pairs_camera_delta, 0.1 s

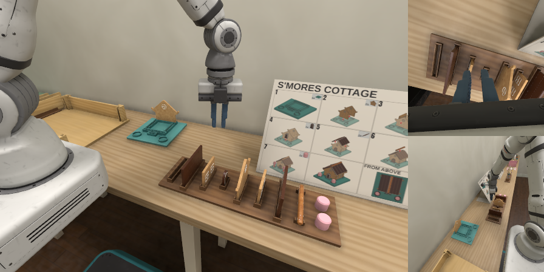R 42 -39 581, 1 85 53, 100 2 -3, 15. Camera 448, -1 -85 -52

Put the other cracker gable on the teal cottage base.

position x=+31 y=+22 z=-39 rotation rx=-0.4 ry=+8.6 rz=+5.1
